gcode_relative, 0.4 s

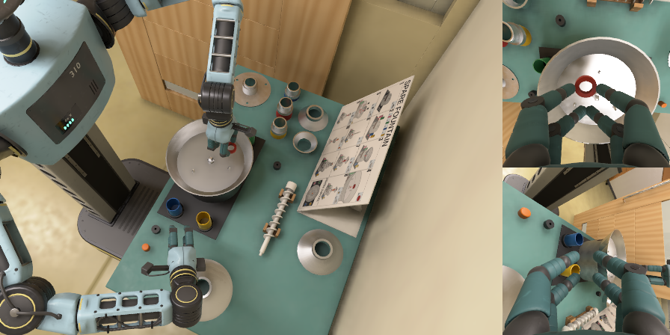R 414 -131 170, -53 65 -54, -12 58 80, 18, tips 19 -17 131, 19 17 131, -19 17 131, -19 -17 131. L 408 140 196, 1 0 -100, 8 -100 0, 28, tips 19 21 131, 19 -23 131, -19 -6 130, -19 7 130. Base. Camera 672 -285 1143, -16 38 -91, 91 42 1

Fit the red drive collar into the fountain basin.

T1 G91 G1 X0.1 Y-0.3 Z-0.1 A0.0 B0.0 C0.0 S17.9
T2 G91 G1 X-31.1 Y-17.0 Z-31.6 A0.2 B0.1 C-2.8 S13.0
